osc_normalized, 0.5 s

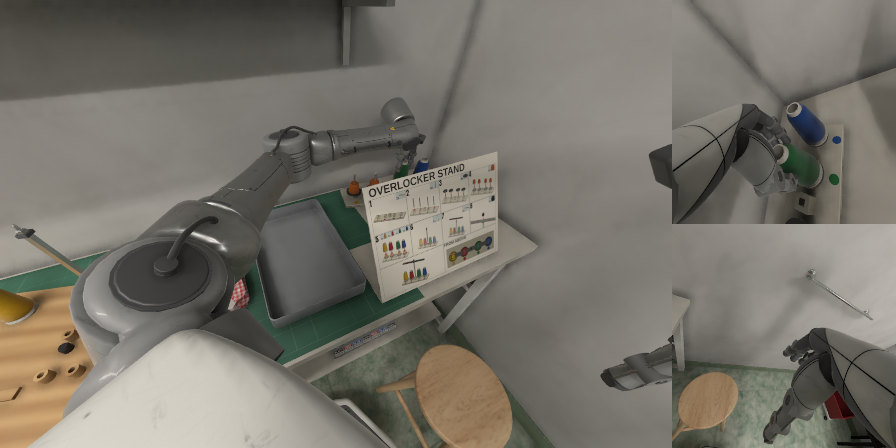R 349 -161 322, 0 0 -100, 54 -84 0, 104, tips 9 -10 133, 25 112 135, 7 113 135, -11 113 131. L 859 323 122, 1 2 -100, -100 -1 -1, 45, tips 14 -20 134, 26 -81 135, 7 -81 136, -11 -47 61. Base. Camera 120 52 553, 56 45 -70, 62 -78 0

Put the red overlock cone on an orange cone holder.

[0.000, 0.000, 0.000, 0.000, 0.000, 0.000, -1.00, 0.000, 0.000, 0.000, 0.000, 0.000, 0.000, 0.000, 0.000, 0.000, 0.000, 0.000, 0.000, 0.000, 0.005, 0.084, 0.000, 0.000, 0.000, 0.03, 0.000, -0.006, 0.000, 0.000, 0.000, 0.000, 0.000, 0.000, 0.000, 0.000, 0.013, 0.056, 0.000, 0.000, 0.000]
